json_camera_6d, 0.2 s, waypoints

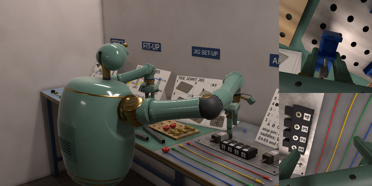R 419 152 1508, 4 97 24, -44 23 -87, 110. L 67 61 2124, 5 97 25, -78 -12 61, 30. Base. Camera 707, -4 -97 -25
{"right": {"position": [0.419, 0.152, 1.508], "rotation": [0.897, 0.071, -0.437, -0.441, 0.233, -0.867], "gripper": 0.110}, "left": {"position": [0.067, 0.061, 2.124], "rotation": [-0.619, 0.221, -0.754, -0.784, -0.117, 0.609], "gripper": 0.030}, "base": [0.000, 0.000, 0.000]}

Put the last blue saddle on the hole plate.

{"right": {"position": [0.419, 0.152, 1.508], "rotation": [0.897, 0.070, -0.437, -0.441, 0.233, -0.867], "gripper": 0.110}, "left": {"position": [0.049, 0.091, 2.146], "rotation": [-0.790, 0.184, -0.585, -0.611, -0.166, 0.774], "gripper": 0.000}, "base": [0.000, 0.000, 0.000]}
